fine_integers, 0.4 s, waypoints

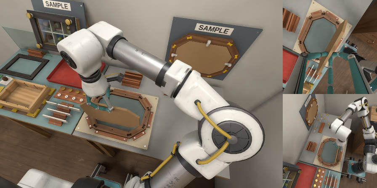R 406 -34 1073, 0 0 -100, -100 0 0, 3, tips 0 -13 198, 4 4 199, -3 4 200. Base. Camera 186 -238 1583, 53 13 -84, 25 -97 1
40619,-3397,107279,22173,-22250,98,306,0,-1254,19831,449,409,19912,-298,422,19976,0,0,0

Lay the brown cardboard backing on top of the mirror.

40593,-3350,106818,22227,-22302,66,1574,0,296,19331,-1451,-841,18962,1702,-1028,18926,2,8,-1
